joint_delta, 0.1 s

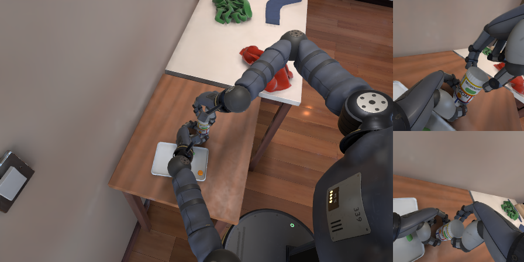R joints 73 64 -79 129 45 -101 104, 467 -303 911, 0 0 -100, 73 -69 0, 41, tips 9 17 124, 25 72 125, 6 74 125, -10 43 56, -22 42 51. L joints 58 -8 -82 53 115 -31 4, 470 -297 825, -57 -64 -52, -75 66 1, 43, tips 14 -18 124, 25 -76 126, 7 -76 127, -10 -43 56, -22 -42 51. Torso joints 648. Base. Camera 431 221 1628, 6 -54 -84, -98 -20 6

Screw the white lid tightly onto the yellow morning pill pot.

R503498503500505494502505t500498500i500504500m500503500r500500500l500500500 L499504499506497506501506t499503500i500497500m500497500r500501500l500500500 B500500500
